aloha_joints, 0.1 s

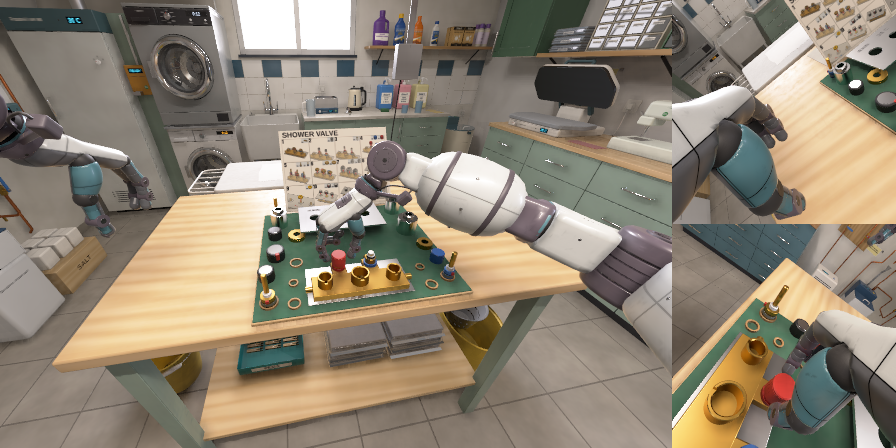R joints 102 45 -66 98 103 -74 -42, 715 -106 77, 0 -1 -100, -1 100 -1, 25, tips 21 26 153, 22 90 155, 8 54 93. L joints 97 61 -41 113 68 -89 32, 721 318 236, 1 0 -100, -98 18 -1, 75, tips 21 -11 154, 30 -105 155, 6 -106 154. Torso joints 392. Base. Head -10 33. Camera 237 -16 482, 83 -14 -54, -17 -99 0
[1.689, 1.057, -0.713, 1.972, 1.195, -1.553, 0.552, 0.63, 0.021, -0.011, 0.154, 0.030, -0.105, 0.155, 0.006, -0.106, 0.154, 1.789, 0.784, -1.160, 1.715, 1.791, -1.293, -0.732, 0.21, 0.021, 0.026, 0.153, 0.022, 0.090, 0.155, 0.008, 0.054, 0.093, 0.392, 0.000, 0.000, 0.000, -0.173, 0.576]

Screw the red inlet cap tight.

[1.688, 1.059, -0.712, 1.974, 1.197, -1.551, 0.553, 0.63, 0.022, -0.010, 0.154, 0.030, -0.106, 0.155, 0.006, -0.106, 0.154, 1.786, 0.696, -1.130, 1.591, 1.892, -1.508, -1.065, 0.16, 0.021, 0.030, 0.153, 0.023, 0.083, 0.155, 0.008, 0.054, 0.093, 0.392, 0.000, 0.000, 0.000, -0.173, 0.579]
